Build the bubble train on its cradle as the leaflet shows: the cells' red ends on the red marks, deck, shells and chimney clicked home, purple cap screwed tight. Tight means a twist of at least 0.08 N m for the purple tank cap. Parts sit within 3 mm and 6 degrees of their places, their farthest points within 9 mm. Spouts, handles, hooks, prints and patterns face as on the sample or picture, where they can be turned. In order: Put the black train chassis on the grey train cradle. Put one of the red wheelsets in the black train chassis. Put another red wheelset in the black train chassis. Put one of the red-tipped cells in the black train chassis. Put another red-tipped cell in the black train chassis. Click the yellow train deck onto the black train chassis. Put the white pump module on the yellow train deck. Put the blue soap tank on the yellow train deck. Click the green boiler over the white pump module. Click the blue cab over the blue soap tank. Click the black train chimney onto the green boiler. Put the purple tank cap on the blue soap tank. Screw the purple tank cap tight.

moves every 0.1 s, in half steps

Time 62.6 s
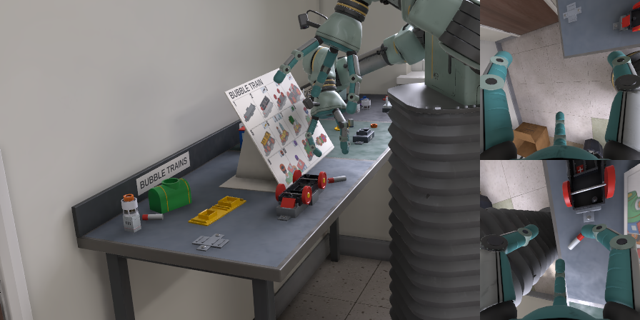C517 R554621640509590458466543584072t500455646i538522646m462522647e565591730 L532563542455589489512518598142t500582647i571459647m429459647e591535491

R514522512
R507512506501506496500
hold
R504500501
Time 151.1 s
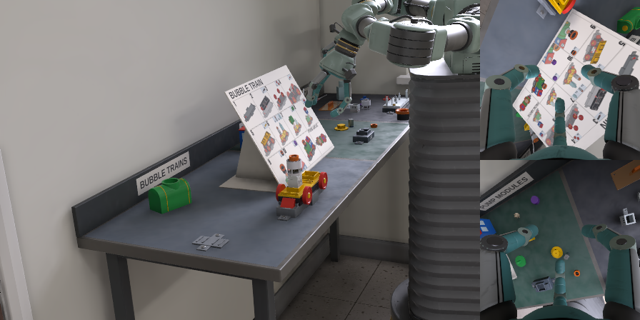C517 R579596806457589518590540518074t500455647i539522647m461522646e648546850 L547596660454589501435467432071t500544647i537478647m463478646e591551591

hold
R504500512t500503500i498499500m502499500
R507502528500502500500t500504499i495497499m505497499
R509506556498508500500t500514497i483490495m517490496
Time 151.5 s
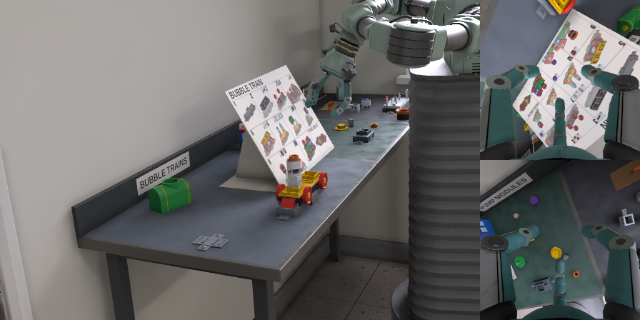C517 R579596807457589518590540518072t500456647i538522647m462522646e649547851 L547596660454589501435467432071t500544647i537478647m463478646e591551591

R514510580496518500500t500504500i495497500m505497500
R518514608494534502500t500497501i504502501m496502501
R520518628492552504500m492505502
R523520644490568510500
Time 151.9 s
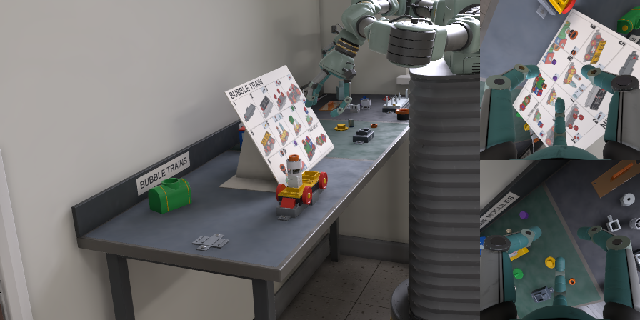C517 R581598820459589521591540507061t500460646i533519646m467519646e660550854 L547596660454589501435467432071t500544647i537478647m463478646e591551591

R525522656488580516500
R525524662486584520500
R525524664484586522500
R527522666484586524500
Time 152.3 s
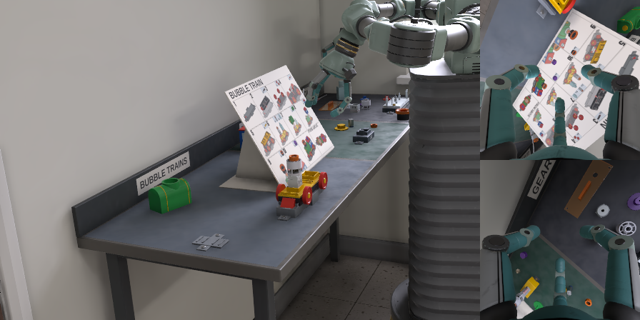C517 R584603848464588532579547461067t500458646i536521646m464521646e671553855 L547596660454589501435467432071t500544647i537478647m463478646e591551591

R527522666482588524500
R525522664482588518500
R523522660480586510500
R521520656482582500500e456496499 Le500500502
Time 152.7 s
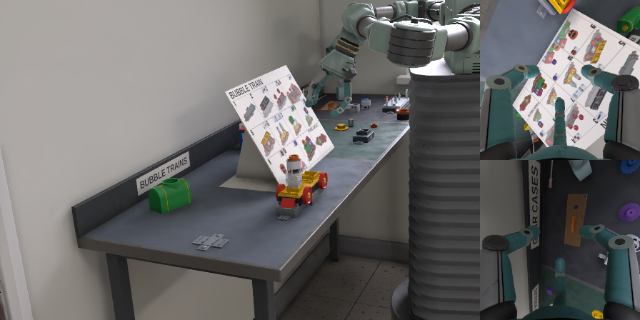C517 R588607874472588538547548425067t500458646i536521646m464521646e675555855 L547596660454589501435467432071t500544647i537478647m463478646e591551591

R521518648486574494500
R518516632490560490500
R518512614494542488500
R516510588498524492500
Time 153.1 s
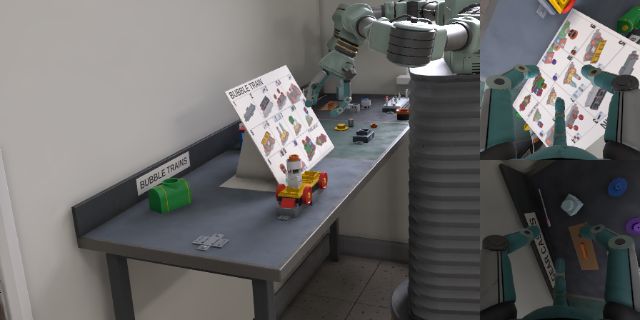C517 R591610896489592538519540410067t500458646i536521646m464521646e666554855 L547596660454589501435467432071t500544647i537478647m463478646e591550591

R511506564500512494500
R509502538
hold
hold
